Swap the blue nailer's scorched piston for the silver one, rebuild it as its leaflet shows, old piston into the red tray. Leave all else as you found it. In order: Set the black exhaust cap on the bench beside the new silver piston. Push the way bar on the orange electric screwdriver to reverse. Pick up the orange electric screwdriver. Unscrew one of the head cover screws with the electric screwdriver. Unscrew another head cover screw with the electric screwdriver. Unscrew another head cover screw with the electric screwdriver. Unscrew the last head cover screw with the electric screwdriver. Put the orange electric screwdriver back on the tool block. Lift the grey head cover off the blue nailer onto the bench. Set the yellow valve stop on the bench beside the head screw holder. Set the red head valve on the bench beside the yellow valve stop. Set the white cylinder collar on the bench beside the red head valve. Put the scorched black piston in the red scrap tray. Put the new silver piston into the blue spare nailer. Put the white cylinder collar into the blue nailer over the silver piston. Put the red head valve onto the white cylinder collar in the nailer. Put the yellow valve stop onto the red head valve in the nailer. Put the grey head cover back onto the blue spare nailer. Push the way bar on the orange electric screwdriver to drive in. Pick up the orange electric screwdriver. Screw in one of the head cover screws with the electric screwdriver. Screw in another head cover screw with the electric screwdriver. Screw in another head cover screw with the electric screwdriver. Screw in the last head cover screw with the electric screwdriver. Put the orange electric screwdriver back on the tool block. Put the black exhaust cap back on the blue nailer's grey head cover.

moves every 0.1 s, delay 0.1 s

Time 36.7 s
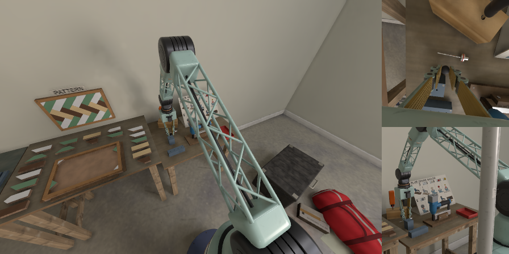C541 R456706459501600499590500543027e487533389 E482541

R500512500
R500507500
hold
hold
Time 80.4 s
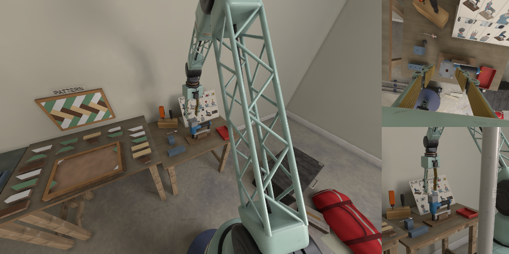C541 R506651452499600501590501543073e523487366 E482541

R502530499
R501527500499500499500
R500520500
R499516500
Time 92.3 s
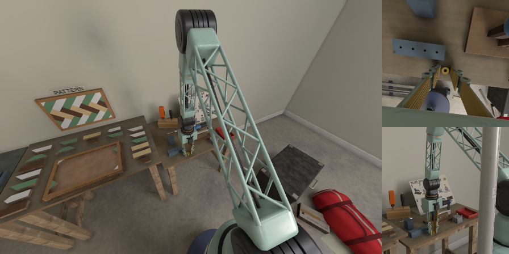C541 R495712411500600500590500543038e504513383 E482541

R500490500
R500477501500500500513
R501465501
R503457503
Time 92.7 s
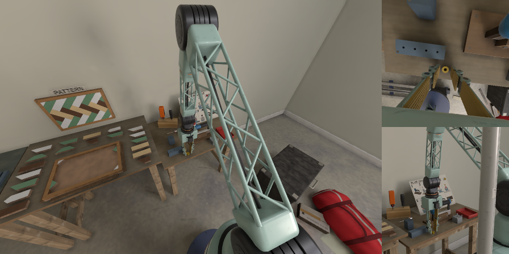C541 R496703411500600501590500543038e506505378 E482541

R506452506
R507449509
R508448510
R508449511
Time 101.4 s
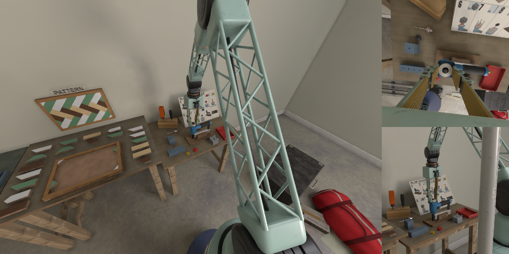C541 R507667452500600500590500543045e522495374 E482541

hold
R500494501
R500486500
R503476496
R508474491
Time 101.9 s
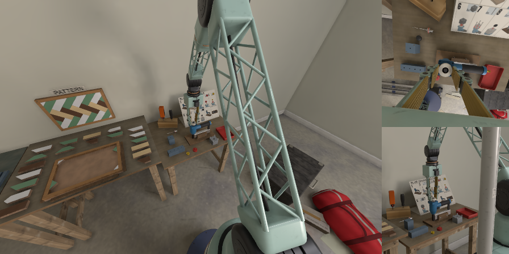C541 R508660451500600500590500543045e523492370 E482541

R519483479
R529497467
R535509461
R534517462
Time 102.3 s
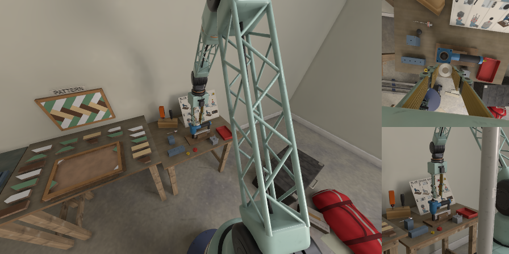C541 R520659437499600502590500543045e529483363 E482541

R527531471
R519543481
R512552490
R507554496
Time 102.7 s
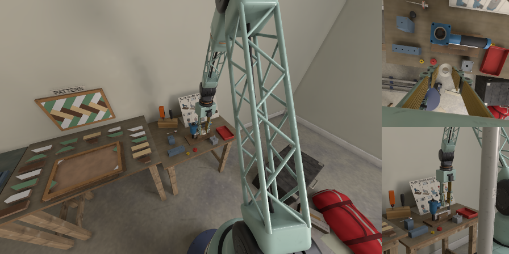C541 R527675429499600499591501543045e533489370 E482541

R504554499
R503554500
R503551500
R502545500
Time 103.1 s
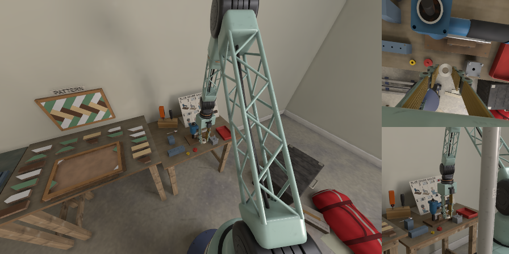C541 R528699429500600498590501543045e533506384 E482541

R501534500
R500525500
R500516499
R500511500
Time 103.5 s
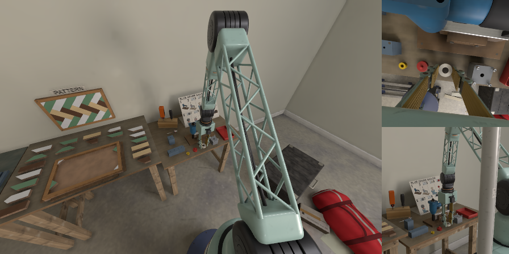C541 R529711429500600500590500543045e532515390 E482541

R500506500
hold
hold
R500502500500500500514
hold
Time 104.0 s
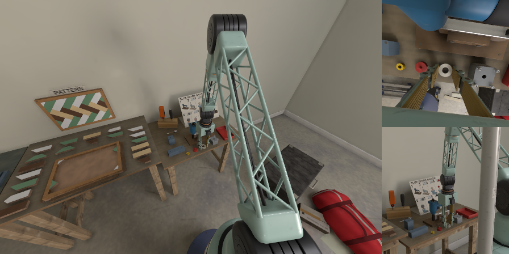C541 R529712429500600500590500543045e532516391 E482541

hold
hold
R500501500
hold
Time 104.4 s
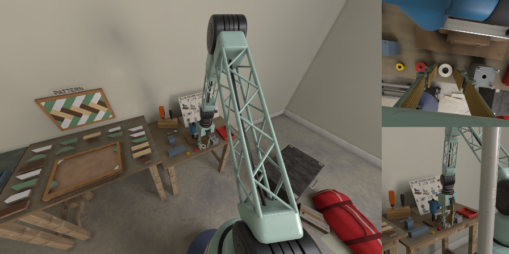C541 R529712429500600500590500543059e532516391 E482541

R500497500
R500489500
R499476501500499500469
R498464501498498499500
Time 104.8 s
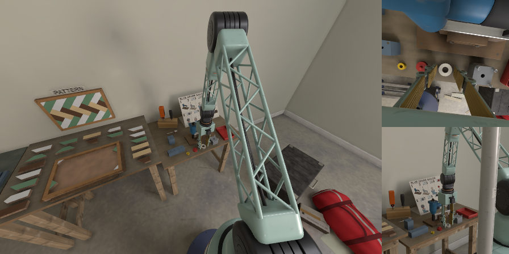C541 R528707429500600500590500543059e532512388 E482541

R496460503495496498500
R494465504490492495500
R492469506487489492500
R491470507486488491500
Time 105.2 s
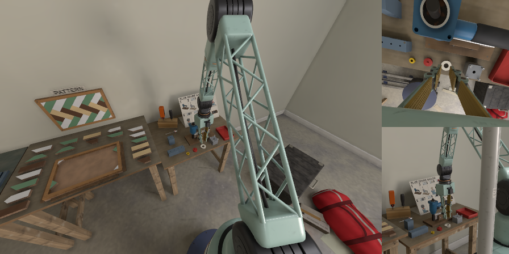C541 R526692431506599489585500552028e528504382 E482541

R491469506487488490500
R491470507487488489500
R490470507487488489500
R491471507488488488500
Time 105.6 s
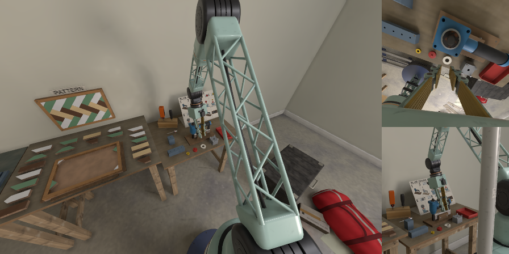C541 R522678434522594474575501566028e519507382 E482541

R491473506489488488500
R490476507489488487500
R490478508490487486500
R489481508490487486500
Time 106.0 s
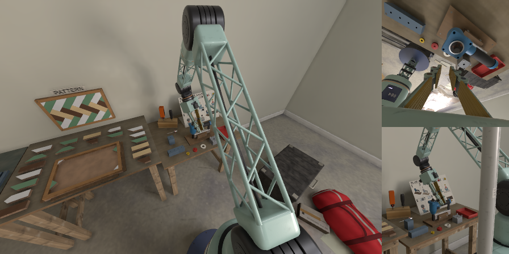C541 R518667437542585467562500579028e507513384 E482541

R489483508491488485500
R488485509491488485500
R485487510492487484500
R485489511493487484500
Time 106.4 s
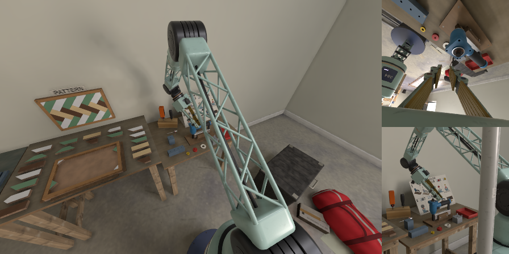C541 R513660441562571466547501588028e493523386 E482541

R484493512494487484500
R484497512494487483500
R483500512495487483500
R483502512496487483500
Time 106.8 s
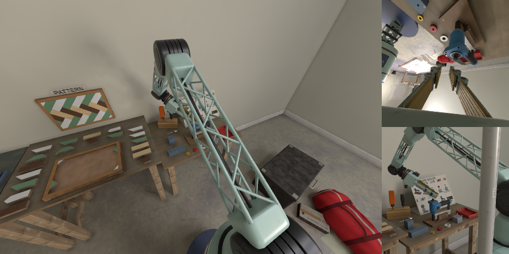C541 R506658446580553473531501595028e479537387 E482541

R483502512497487483500
R483503513497487483500
R486505511498488484500
R491508508499489487500
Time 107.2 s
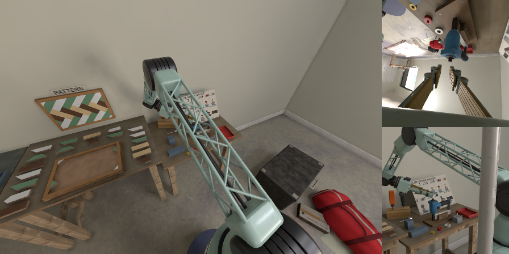C541 R500659451593534486515501599028e466552387 E482541

R499512505500492491500
R507516503500496495500
R511516501
R511511500
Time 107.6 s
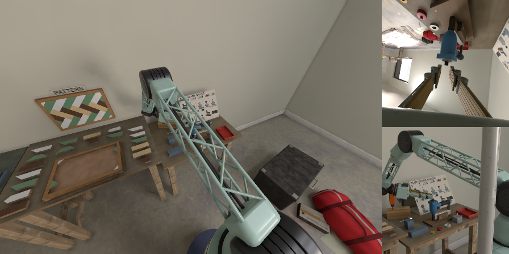C541 R501664452596526491509500600028e464559388 E482541

R507505499
hold
hold
hold
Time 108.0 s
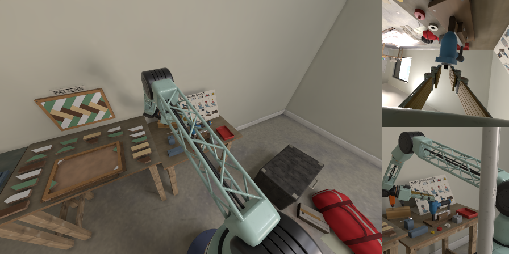C541 R503666452596526492508500600028e464559389 E482541

R500500500500500500479
hold
hold
hold
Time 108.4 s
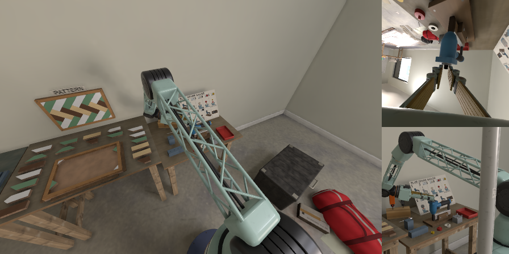C541 R503666452596526492508500600013e464559389 E482541

hold
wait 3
R500494500
R500486500
R499478500
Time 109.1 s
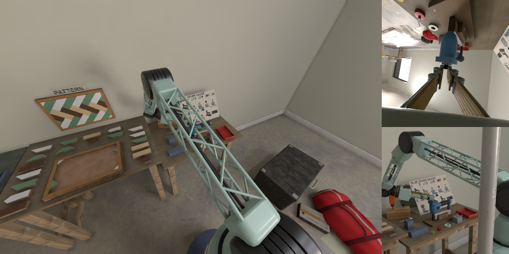C541 R503664452596525492508500600013e465557388 E482541

R499472500
R500464500
R501456500
R501454500
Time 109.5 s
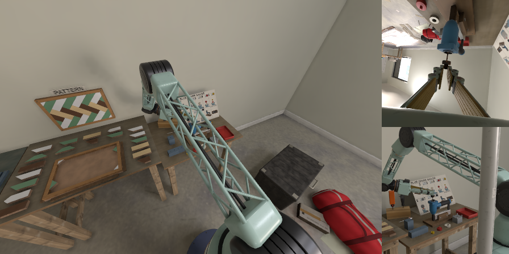C541 R503648452596526493508500600013e467545384 E482541

R502457500500502500500
R511472501500505504500
R522489502501509509500
R531502502501512513500
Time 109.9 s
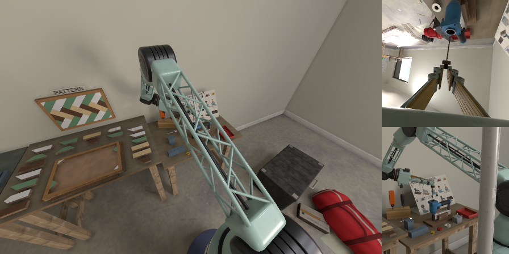C541 R506636452594531489512500599012e474534383 E482541

R533508502502513515500
R533509502504513516500
R532508502505512516500
R532507502505512516500
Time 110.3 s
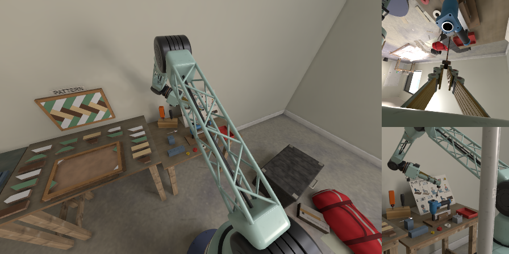C541 R522639453581552473532500595012e490527387 E482541

R532507502506512516500
R533507503507513516500
R533507502507513515500
R532508503508512515500
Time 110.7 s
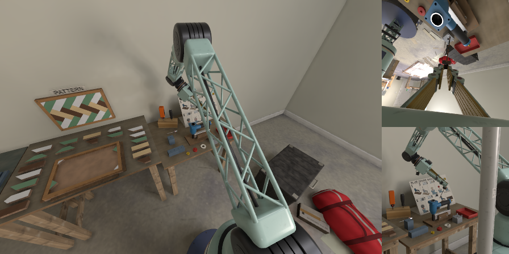C541 R534642454565568466547500588012e509518388 E482541

R532508502508512514500
R531508502509512514500
R530509502510512514500
R529510503511512513500
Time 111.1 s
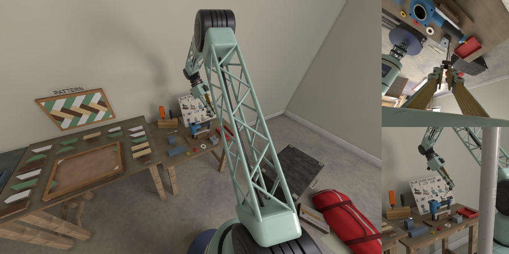C541 R547646454544583465562500578012e527510386 E482541

R529512502512512512500
R527514502512512512500
R527516502512512512500
R529521503513512511500
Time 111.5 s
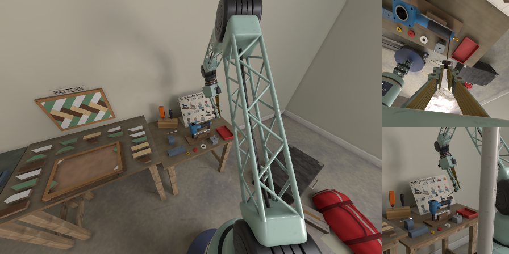C541 R559652455524593473575500566012e544503382 E482541

R533529503513511510500
R534537503513511509500
R533542503513511508500
R529546502514511507500
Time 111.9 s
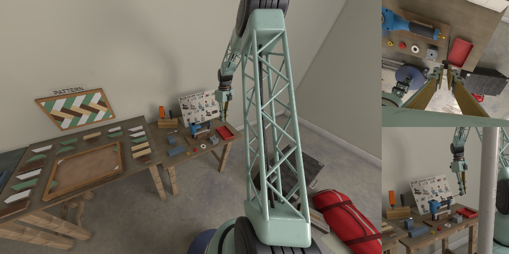C541 R573666456507599487586501552012e560502381 E482541

R526548501514510506500
R524548501513510506500
R521544502512509505500
R516534501510507503500
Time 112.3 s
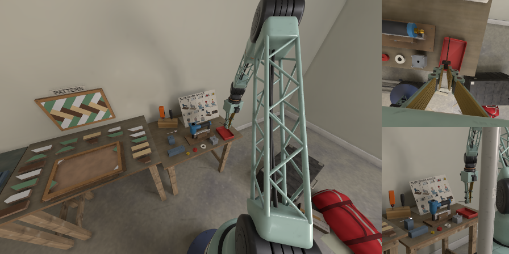C541 R584686457497600504593501538012e573508383 E482541

R511523500508505502500
R506511499
hold
hold
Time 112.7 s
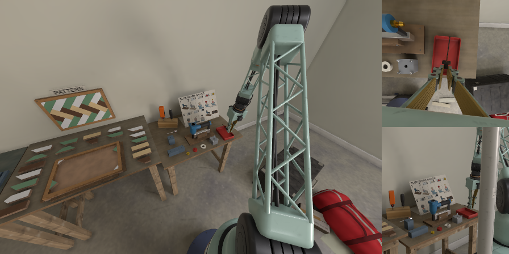C541 R588694457495599514595500532012e577511384 E482541

hold
hold
hold
hold
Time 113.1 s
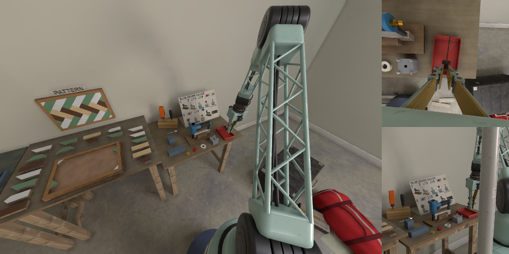C541 R588694457495599513595500532012e577511384 E482541

R499507500
R499514500
R499523501
R500525501
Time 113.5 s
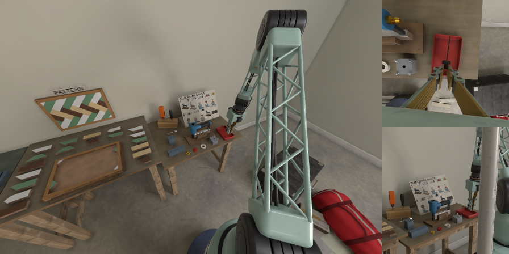C541 R588699457495599512595501532012e577515387 E482541

R500523500
R500517500
R500511500
R500509500
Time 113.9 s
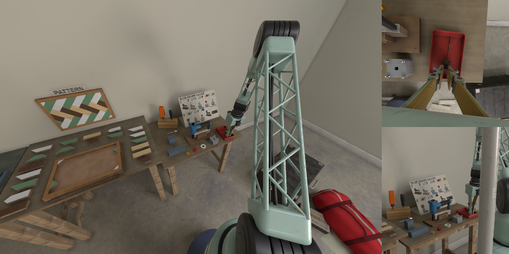C541 R588708457495599513595500532012e578521390 E482541

R500505499
R500501500
hold
hold
R500500500500500500515
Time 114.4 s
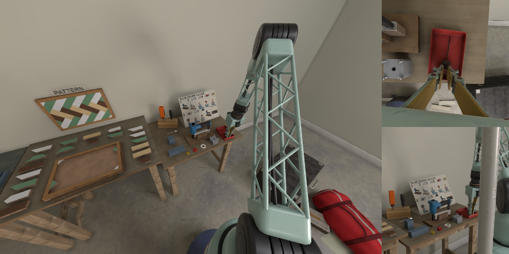C541 R588709457495599513595500532012e578522391 E482541

hold
hold
hold
hold
hold
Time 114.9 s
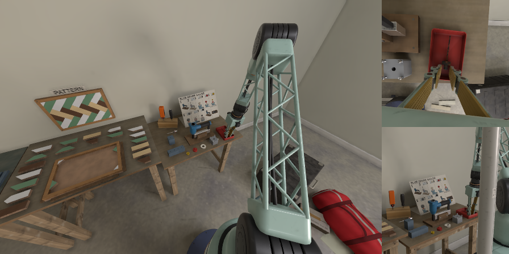C541 R588709457495599513595500532028e578522391 E482541

R499495500
R498488500500499500500
R496475501500498500500
R493463501500497500500
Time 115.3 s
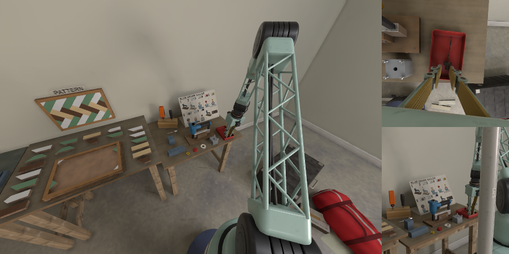C541 R587705457495599513594500533028e577517389 E482541

R488454502500494500500
R483450503500489500500
R479451505500485501500
R476451505500483501500
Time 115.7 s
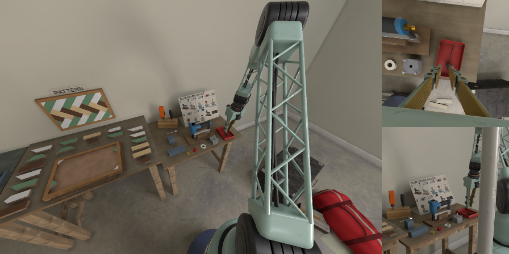C541 R581686458494599514590499544028e572503380 E482541

R472454506500483501500
R468456507500482502500
R464462508500481502500
R459468508500481502500
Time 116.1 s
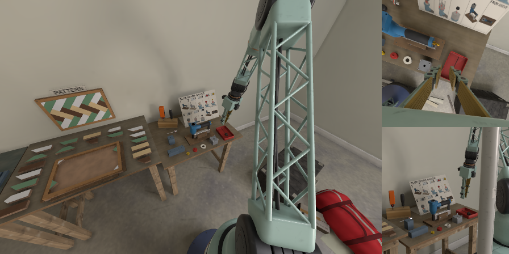C541 R567664462489599513573499569028e564493373 E482541

R453476509500481502500
R450483510500481502500
R448492511500481503500
R446497511500481503500
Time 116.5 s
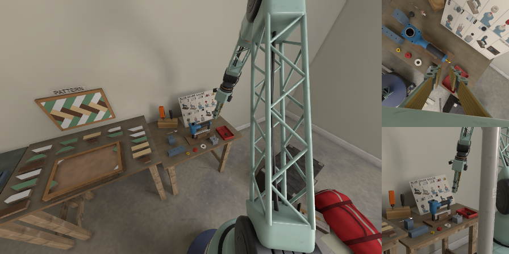C541 R549656465486598510554499584028e553492372 E482541

R446499511501482503500
R445499511501483503500
R445499511500483503500
R446499511500482503500
